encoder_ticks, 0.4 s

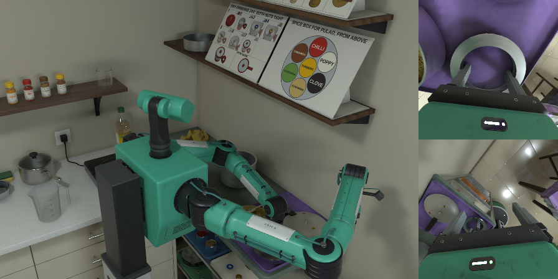R joints 96 76 -85 104 -86 101 -112, 518 -482 1154, -1 0 -100, -64 -77 1, 110. L joints 77 -14 -101 81 78 -80 99, 426 -230 920, 1 0 -100, 3 -100 0, 80. Torso joints 724. Base. Camera -579 -1161 2109, 53 72 -46, 81 -59 0
3138,2912,1084,3231,1068,3193,778,110,2929,1894,897,2972,2937,1137,3171,80,724,0,0,2048

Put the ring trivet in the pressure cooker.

3138,2913,1084,3231,1068,3193,778,110,2943,1894,898,2978,2952,1136,3175,110,724,0,0,2048
